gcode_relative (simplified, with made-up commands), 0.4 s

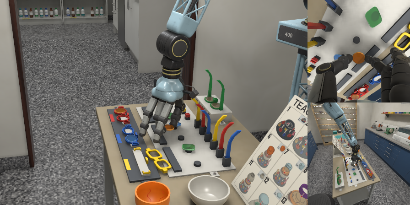R 724 -38 42, 1 1 -100, 94 34 1, 33, tips 0 -30 175, 30 98 175, 0 27 177, -30 97 175. Base. Camera 1350 908 630, -47 -78 -41, -86 50 3

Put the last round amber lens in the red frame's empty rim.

G91 G1 X41.6 Y-74.3 Z11.7 A0.0 B0.2 C-15.8 S19.0
M100 (index) 0.0 -2.2 0.7
